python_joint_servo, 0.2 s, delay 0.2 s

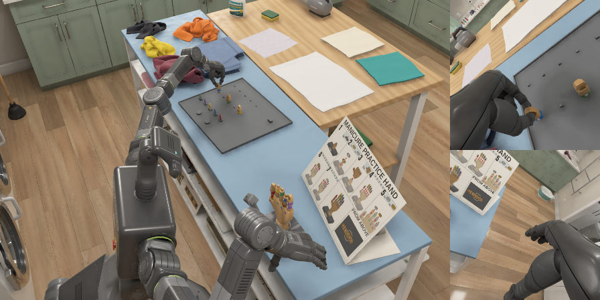R joints 157 69 -87 94 -82 108 -154, 412 -398 323, 0 0 -100, 100 0 0, 96, tips 15 -12 123, 21 106 124, 4 106 125, -13 107 122, -28 104 102. L joints 121 75 -95 29 102 -65 -34, 477 787 63, 6 2 -100, -96 -28 -7, 1, tips 15 -33 124, 16 -55 125, 6 -43 71, -10 -40 64, -21 -39 57. Torso joints 145. Base. Camera 146 -986 1296, 14 72 -68, 97 -24 -5
right.servo_j([2.738, 1.211, -1.522, 1.641, -1.438, 1.884, -2.687])
right.gripper.move(0.096)
right.move_thumb(0.015, -0.012, 0.123)
right.move_index(0.021, 0.106, 0.124)
right.move_middle(0.004, 0.106, 0.125)
right.move_ring(-0.013, 0.107, 0.122)
right.move_little(-0.028, 0.104, 0.102)
left.servo_j([2.114, 1.317, -1.655, 0.514, 1.787, -1.138, -0.585])
left.gripper.move(0.001)
left.move_thumb(0.015, -0.033, 0.124)
left.move_index(0.016, -0.055, 0.125)
left.move_middle(0.006, -0.043, 0.071)
left.move_ring(-0.010, -0.040, 0.064)
left.move_little(-0.021, -0.039, 0.057)
torso.move(0.145)
base.move(0.000, 0.000, 0.000)

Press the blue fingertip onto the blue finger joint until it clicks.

left.servo_j([2.267, 1.466, -1.629, 1.005, 1.528, -1.242, -0.209])
left.gripper.move(0.000)
left.move_thumb(0.016, -0.045, 0.120)
left.move_index(0.018, -0.045, 0.122)
left.move_middle(0.006, -0.043, 0.067)
left.move_ring(-0.010, -0.040, 0.059)
left.move_little(-0.021, -0.039, 0.053)
